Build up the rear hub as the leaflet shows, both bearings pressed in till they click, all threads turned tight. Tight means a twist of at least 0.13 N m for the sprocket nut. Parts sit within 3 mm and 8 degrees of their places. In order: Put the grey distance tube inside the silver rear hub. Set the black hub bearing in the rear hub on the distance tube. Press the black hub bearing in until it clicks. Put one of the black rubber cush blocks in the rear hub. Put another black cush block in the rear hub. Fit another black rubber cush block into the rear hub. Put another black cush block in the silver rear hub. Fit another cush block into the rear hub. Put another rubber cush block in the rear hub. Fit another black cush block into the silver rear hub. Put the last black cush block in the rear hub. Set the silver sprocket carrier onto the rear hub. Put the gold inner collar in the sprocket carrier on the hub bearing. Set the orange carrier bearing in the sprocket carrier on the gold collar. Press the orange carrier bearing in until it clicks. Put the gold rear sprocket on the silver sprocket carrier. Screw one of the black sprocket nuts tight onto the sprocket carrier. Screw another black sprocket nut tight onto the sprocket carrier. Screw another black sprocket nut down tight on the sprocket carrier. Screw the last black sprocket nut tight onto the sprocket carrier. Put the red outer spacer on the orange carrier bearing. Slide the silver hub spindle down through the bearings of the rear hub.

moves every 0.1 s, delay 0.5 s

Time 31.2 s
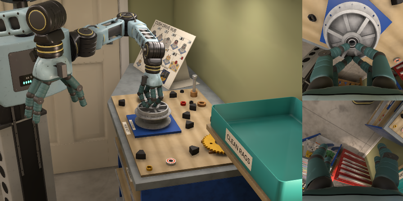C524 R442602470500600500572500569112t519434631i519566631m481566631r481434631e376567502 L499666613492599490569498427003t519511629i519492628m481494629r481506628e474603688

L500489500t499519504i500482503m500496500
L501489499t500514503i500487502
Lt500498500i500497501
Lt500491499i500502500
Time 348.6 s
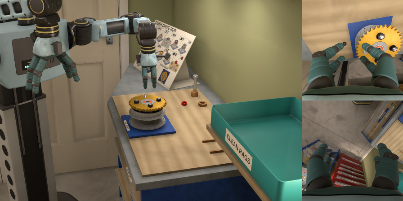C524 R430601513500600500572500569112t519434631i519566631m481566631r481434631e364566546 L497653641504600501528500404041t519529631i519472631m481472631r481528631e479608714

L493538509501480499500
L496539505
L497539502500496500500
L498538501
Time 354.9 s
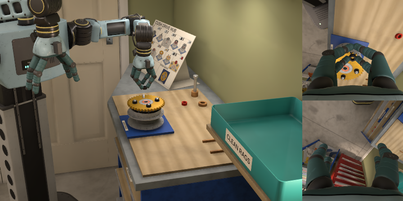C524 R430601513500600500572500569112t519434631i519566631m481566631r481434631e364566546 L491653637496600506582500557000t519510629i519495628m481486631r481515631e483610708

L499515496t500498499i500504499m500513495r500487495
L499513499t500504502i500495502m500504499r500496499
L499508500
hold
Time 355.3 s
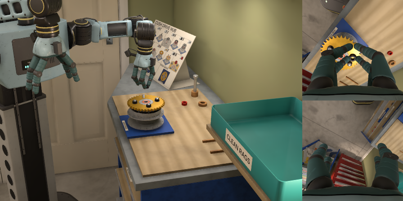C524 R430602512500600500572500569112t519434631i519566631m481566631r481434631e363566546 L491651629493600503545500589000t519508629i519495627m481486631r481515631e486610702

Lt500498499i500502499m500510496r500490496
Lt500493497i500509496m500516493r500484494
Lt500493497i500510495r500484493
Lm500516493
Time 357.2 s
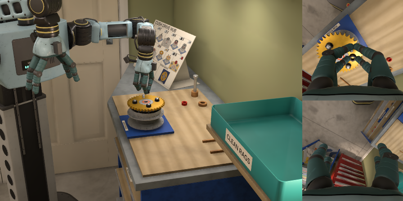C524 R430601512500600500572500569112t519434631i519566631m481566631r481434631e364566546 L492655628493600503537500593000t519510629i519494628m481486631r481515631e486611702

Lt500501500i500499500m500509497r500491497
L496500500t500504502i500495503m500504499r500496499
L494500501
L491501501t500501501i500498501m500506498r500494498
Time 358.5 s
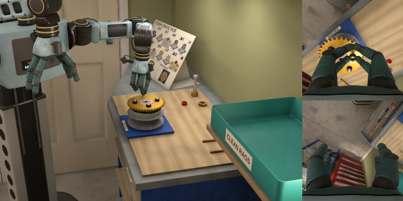C524 R430601512500600500572500569112t519434631i519566631m481566631r481434631e364566546 L488656628493600503537500593000t519508629i519496628m481486631r481514631e486611702

L499503501500506499500m500516493r500484493
L500501503500514499500
L501500505500531500500t500501501i500499501m500507498r500492498
L503500506500547500500t500504502i500495502m500504499r500496499
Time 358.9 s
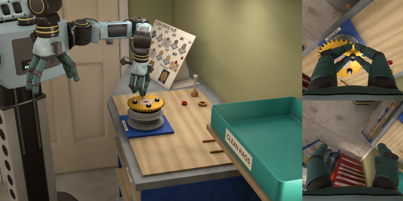C524 R430601512500600500572500569112t519434631i519566631m481566631r481434631e364567546 L488658628493600503537500593003t519511630i519492629m481486631r481515631e486611703

L506500507500562500500m500504499
L508500507500572500500t500501501i500499501m500506498r500493498
L510500505500577500500t500496498i500506497m500512495r500487495
L512500503500579500500t500493496i500510495m500516493r500483493
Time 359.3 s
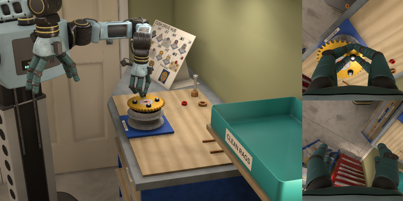C524 R430601512500600500572500569112t519434631i519566631m481566631r481434631e364566546 L488659629494600504549500587000t519508628i519495628m481487630r481515631e485611703

L512500500500580499500t500494497
L512500498500580499500t500498499i500504498m500513495r500487495
L511500495500580499500t500504502i500495503m500504499r500496499e501499499
L510500493500580499500e501498498
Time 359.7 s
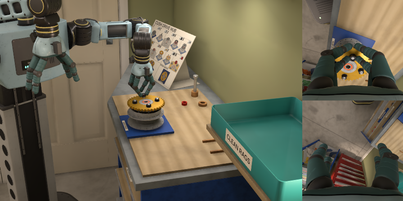C524 R430601513500600500572500569112t519434631i519566631m481566631r481434631e364567546 L490659631498600506594500535001t519510630i519493629m481486631r481515631e485612703

L508500490500580499500i500496502e502497496
L505500489500580499500t500498499i500503499m500511496r500491497
L503500488500581499500t500493497i500510495m500517493r500486494
L500500488500581499500t500493497m500518493r500485494
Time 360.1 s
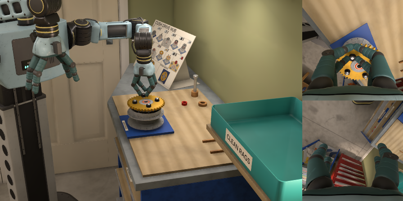C524 R430601513500600500572500569112t519434631i519566631m481566631r481434631e364567546 L494659631503600506588500452000t519509629i519495628m481485631r481514631e485612703

L498500487500581499500m500518493
L495499488500580499500t500501500i500499500m500510496r500494497
L493500489500580500500t500503502i500495502m500506498r500498499
L491500491499580500500
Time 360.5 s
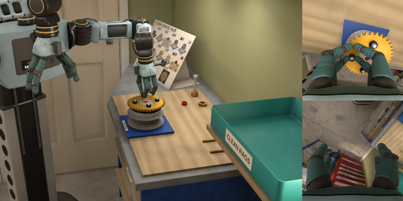C524 R430601513500600500572500569112t519434631i519566631m481566631r481434631e364567546 L497659627507600501521500402000t519509629i519495628m481484631r481513631e486611703

L489500493499580500500t500501500i500498500m500508497r500495498
L487499495499580500500t500496498i500506497m500514495r500488496
L486499498500580500500t500493497i500510495m500517493r500484494e501498498
L486499501500580500500m500517493
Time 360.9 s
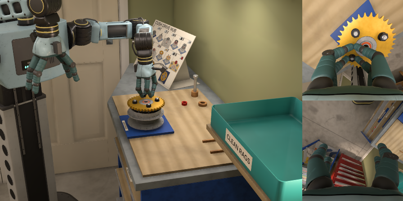C524 R430601513500600500572500569112t519434631i519566631m481566631r481434631e364567546 L496659624506600496439500420000t519510629i519494628m481485631r481514630e486612702

L486499503500581500500t500498499i500504499m500513495r500487495
L487499506500580500500t500504501i500495502m500504498r500496498
L489500507500575500500
L492500508500566500500t500503501r500496498
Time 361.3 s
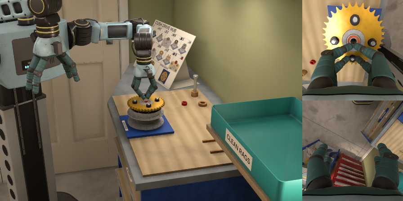C524 R430601513500600500572500569112t519434631i519566631m481566631r481434631e364567546 L493660622501600493400500494000t519508629i519495627m481486631r481514631e486612702

L494499506500547500500t500498500i500503499m500510497r500490497
Lt500493498i500510496m500515494r500484494
Lt500493497i500510495m500516493r500483493
hold
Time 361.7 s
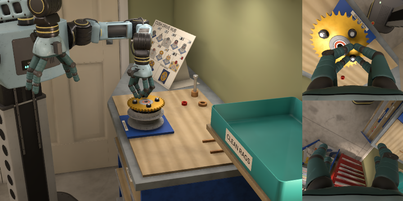C524 R430601513500600500572500569112t519434631i519566631m481566631r481434631e364566546 L489660623495600495429500571001t519511629i519493629m481486631r481515631e486612702

Lt500501500i500499500m500508497r500492497
L499499500500501500500t500504502i500495502m500504499r500495499
hold
Lt500501501i500498501m500506498r500493498
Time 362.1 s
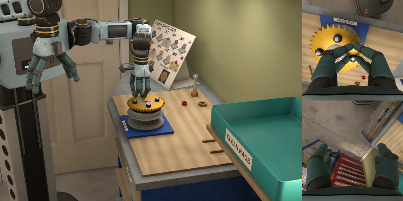C524 R430601513500600500572500569112t519434631i519566631m481566631r481434631e364566546 L488660625494600497463500593000t519508629i519496627m481487631r481515631e486612702

Lt500496498i500506498m500512495r500487495
Lt500493496i500510495m500516493r500483493
hold
Lt500497499i500505498m500513495r500485494
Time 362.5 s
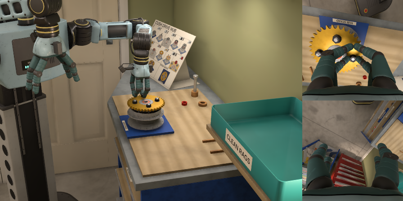C524 R430601513500600500572500569112t519434631i519566631m481566631r481434631e364566546 L488660625493600497464500593002t519511630i519493629m481486631r481516631e486612702

Lt500504502i500495502m500503499r500495498
Li500494502
Li500496501
L499500500500497500500i500497501r500495498
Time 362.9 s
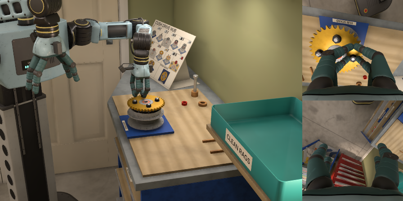C524 R430601513500600500572500569112t519434631i519566631m481566631r481434631e364566546 L488660625493600497464500593000t519508628i519496627m481487631r481515631e486612702

L499500499500490500500t500504500i500495501m500500499r500498499
L500500497500478500500t500507501i500491502m500496500r500502500
L503500495500461500500t500508501i500489502m500494500r500504500
L505500494500445500500t500505501r500504500
L508499494500433500500
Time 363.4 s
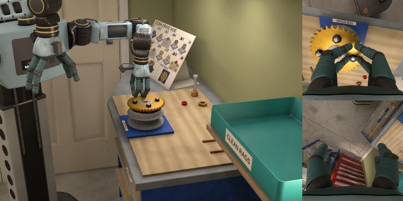C524 R430601513500600500572500569112t519434631i519566631m481566631r481434631e364566546 L488660625493600497463500593004t519512630i519491629m481486631r481516631e486612702

L509499495500426500500i500498500e501497499
L510499497499422500500
L511499499499420500500
L511499502500420500500
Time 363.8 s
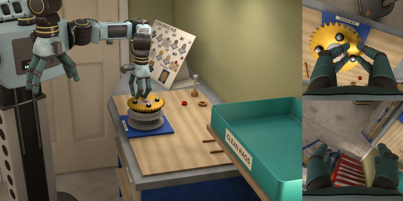C524 R430601512500600500572500569112t519434631i519566631m481566631r481434631e364566546 L489660623495600495434500575021t519519631i519482631m481481631r481519631e486612702

L510499504500420500500
L509499506500420500500
L508500508500420499500
L506500510500420499500
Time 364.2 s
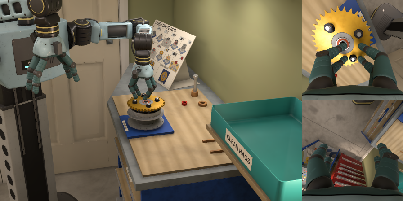C524 R430601512500600500572500569112t519434631i519566631m481566631r481434631e363566546 L492660622499600493401500515023t519520631i519480631m481480631r481520631e486612702

L503500511500420500500
L501499512500420500500
L498499512500420500500e500499501
L496499511500420500500e501496499
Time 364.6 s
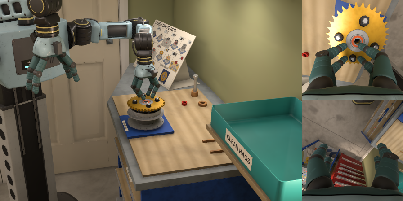C524 R430601512500600500572500569112t519434631i519566631m481566631r481434631e363566546 L495660623504600494424500435023t519520631i519480631m481480631r481520631e486612702

L494499511500419500500e500498499
L492499509500419500500e501498498
L490499508500420500500
L488499506501420500500
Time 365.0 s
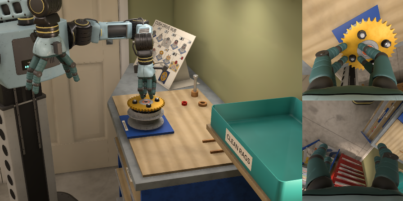C524 R430601513500600500572500569112t519434631i519566631m481566631r481434631e363566546 L497660627507600499499499400023t519520631i519480631m481480631r481520631e485612703

L487499504500420500500
L487500501500420500500
L487500498500420501500
L488500496500420501500
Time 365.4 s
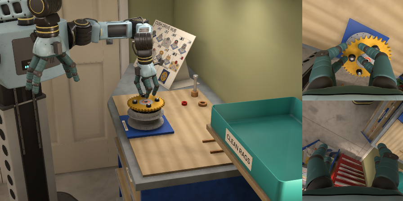C524 R430601512500600500572500569112t519434631i519566631m481566631r481434631e364566546 L495660630504600505582499443023t519520631i519480631m481480631r481520631e485611703

L489499494500422501500
L491499493500429500500
L493499494500443500500
L495499496500463500500
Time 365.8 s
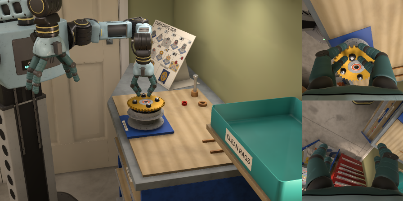C524 R430601512500600500572500569112t519434631i519566631m481566631r481434631e364566546 L492660631500600507599499514023t519520631i519480631m481480631r481520631e485611703

hold
hold
hold
hold
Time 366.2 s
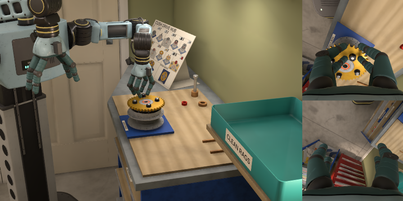C524 R430601512500600500572500569112t519434631i519566631m481566631r481434631e364566546 L489660629495600504558500581023t519520631i519480631m481480631r481520631e485612703

hold
L499499500500502500500t500495500i500505500m500505500r500495500
L500499501500505500500
L500499502500514500500t500495500
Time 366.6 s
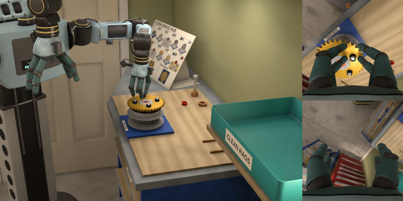C524 R430601512500600500572500569112t519434631i519566631m481566631r481434631e364566546 L488660628494600503538500593023t519520631i519480631m481480631r481520631e485612703

L501500504500525500500t500495500i500505500m500505500r500495500
L502500505500540500500t500495500i500505500m500505500r500495500
L504500506500554500500m500500501r500500501
L506500506500566500500t500499499i500502499m500503499r500497499e501496500
L508500506500573500500t500496498i500506497m500509496r500491496e500497499
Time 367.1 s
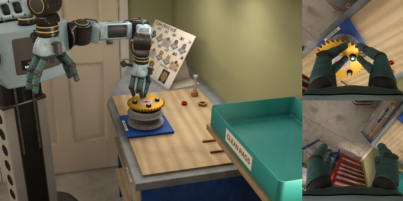C524 R430601512500600500572500569112t519434631i519566631m481566631r481434631e364566546 L488660628494600503540500592016t519516631i519484631m481484631r481517631e486612703

L510499504500577499500t500493496i500511494m500515493r500485493
L510499502500579499500t500492496i500513494m500518492r500483492
L510499500500579499500i500509496
L510499498500579499500t500501501i500499501m500508497r500494498
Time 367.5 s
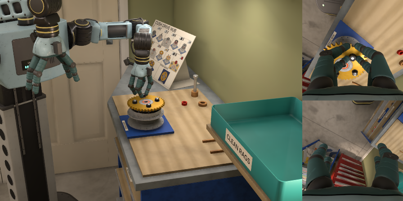C524 R430601512500600500572500569112t519434631i519566631m481566631r481434631e364566546 L489660630495600505575500566006t519511631i519488631m481484632r481516632e485612703

L510499496500579499500t500503501i500496502m500505498r500497499
L509499494500579499500t500503501
L507499492500579499500t499500500i500499500m500509497r500494498
L506499490500579499500t500495498i500507497m500515494r500488495
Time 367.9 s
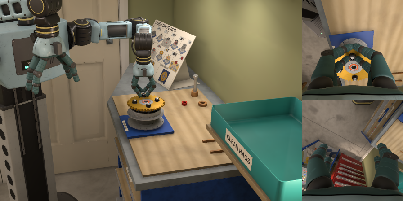C524 R430602512500600500572500569112t519434631i519566631m481566631r481434631e363566546 L493660630501600506598500480000t519506628i519495628m481485631r481513630e485612703

L503499489500579499500t500493497i500510495m500519493r500485494e501499499
L500499488500579499500m500518493e501498499
L497499488500579499500t500498499i500504498m500513495r500489496e501498499
L495499489500579500500t500503501i500496501m500505498r500497499e501500499
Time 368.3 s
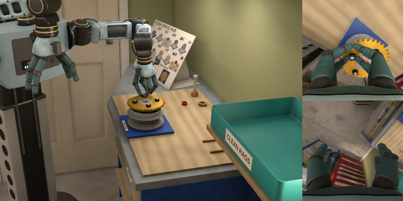C524 R430601512500600500572500569112t519434631i519566631m481566631r481434631e364566546 L495660629506600504559500419001t519509630i519491629m481484631r481514630e485612703

L492499490500579500500t500504501e501501499
L491500492499580500500t500503501i500496501e501499498
L489500494499580500500t500497499i500504499m500511496r500490496
L488499497499579500500t500493497i500510496m500517493r500484493
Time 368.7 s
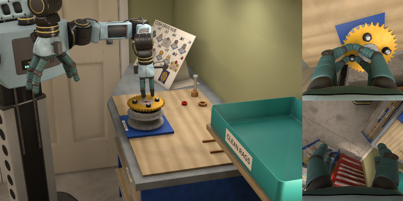C524 R430601513500600500572500569112t519434631i519566631m481566631r481434631e363566546 L497660626507600499479500402000t518506628i519494628m481485631r481513630e486612702

L487499500500579500500t500493497m500517493
L487499502500579500500
L488500504500579500500t500501501i500499501m500507498r500493498
L489500506500578500500t500503502i500495502m500504499r500495499
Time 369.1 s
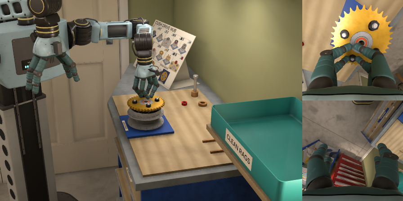C524 R430602512500600500572500569112t519434631i519566631m481566631r481434631e364567546 L495660623504600494413500451003t518510629i519491629m481485631r481515631e486611702

L491500508500573500500
L493500508500564500500t501500500i500499500m500507497r500492497
L496500506500545500500t500495498i500507497m500513495r500486495
Lt500493497i500511495m500516493r500482493
